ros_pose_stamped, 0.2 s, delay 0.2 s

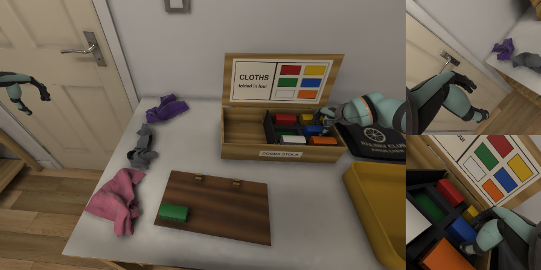R 674 -355 79, 4 1 -100, 100 7 4, 39, tips 12 13 104, 18 65 105, 3 65 106. L 540 509 242, 0 0 -100, -100 7 0, 50, tips 13 -8 105, 18 -70 106, 4 -70 105. Base. Head 5 38. Camera 160 8 562, 68 7 -73, 9 -100 -1
right_pose: {position: {x: 0.6743, y: -0.3548, z: 0.0788}, orientation: {x: 0.683, y: 0.730, z: 0.020, w: 0.011}}
right_gripper: {position: 0.0394}
right_thumb: {thumb_x: 0.0123, thumb_y: 0.0132, thumb_z: 0.1045}
right_index: {index_x: 0.0179, index_y: 0.0650, index_z: 0.1053}
right_middle: {middle_x: 0.0033, middle_y: 0.0653, middle_z: 0.1057}
left_pose: {position: {x: 0.5398, y: 0.5086, z: 0.2424}, orientation: {x: 0.682, y: -0.732, z: -0.001, w: 0.002}}
left_gripper: {position: 0.0498}
left_thumb: {thumb_x: 0.0125, thumb_y: -0.0077, thumb_z: 0.1046}
left_index: {index_x: 0.0182, index_y: -0.0702, index_z: 0.1057}
left_middle: {middle_x: 0.0038, middle_y: -0.0701, middle_z: 0.1050}
base: {forward: 0.0000, left: 0.0000, turn_left: 0.000}
head: {pan: 0.088, tilt: 0.664}

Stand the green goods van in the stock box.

right_pose: {position: {x: 0.6747, y: -0.3548, z: 0.0893}, orientation: {x: 0.683, y: 0.730, z: 0.020, w: 0.011}}
right_thumb: {thumb_x: 0.0124, thumb_y: 0.0133, thumb_z: 0.1045}
right_index: {index_x: 0.0179, index_y: 0.0649, index_z: 0.1053}
right_middle: {middle_x: 0.0033, middle_y: 0.0654, middle_z: 0.1057}
left_pose: {position: {x: 0.5398, y: 0.5085, z: 0.2425}, orientation: {x: 0.682, y: -0.732, z: -0.002, w: 0.002}}
left_thumb: {thumb_x: 0.0126, thumb_y: -0.0083, thumb_z: 0.1045}
left_index: {index_x: 0.0181, index_y: -0.0702, index_z: 0.1057}
left_middle: {middle_x: 0.0039, middle_y: -0.0699, middle_z: 0.1049}
base: {forward: 0.0000, left: -0.0001, turn_left: 0.000}
